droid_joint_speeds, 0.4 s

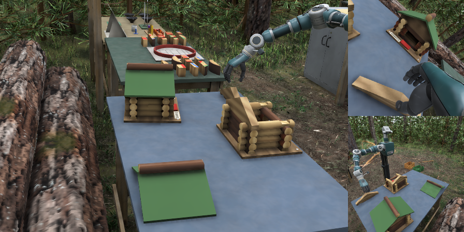R joints 25 89 -54 71 124 -29 -38, 445 -617 138, 0 0 -100, 100 -2 0, 49, tips 15 15 125, 21 79 126, 4 79 126, -13 80 121, -28 82 109. Torso joints 798. Base. Camera 1256 1206 789, -24 -88 -41, -97 24 4

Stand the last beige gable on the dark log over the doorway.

[-0.07, -0.20, 0.02, -0.31, 0.23, -0.01, -0.36, 0.49, 0.000, 0.000, 0.000, 0.000, 0.000, 0.000, 0.000, 0.000, 0.000, 0.000, 0.000, 0.000, 0.000, 0.000, 0.000, 0.000, 0.000, 0.000, 0.000]
